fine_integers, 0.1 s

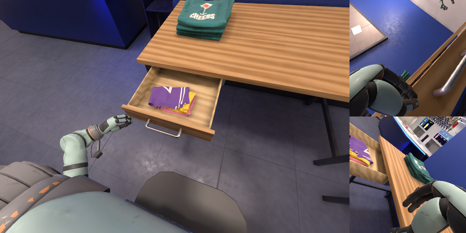R 484 -342 970, 16 17 -97, 67 71 24, 38, tips 13 14 105, 18 65 105, 3 65 105. L 332 334 776, 59 -41 -70, -57 40 -72, 0, tips 13 -35 103, 17 -44 104, 4 -46 105. Base. Head 20 48. Camera 188 26 1247, 43 23 -87, 33 -94 -8
48391,-34243,97010,11209,28189,3359,3835,1262,1397,10459,1774,6498,10532,319,6486,10525,33215,33447,77556,-11991,23103,-9700,0,1307,-3495,10308,1747,-4442,10412,364,-4550,10456,0,0,0,3503,8373

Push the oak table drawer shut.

48384,-34251,97002,11210,28191,3357,3801,1252,1402,10460,1774,6518,10529,322,6511,10519,33403,33301,75728,-12304,22265,-10092,135,1276,-3284,10452,1783,-4593,10520,364,-4605,10545,0,0,0,3500,8373
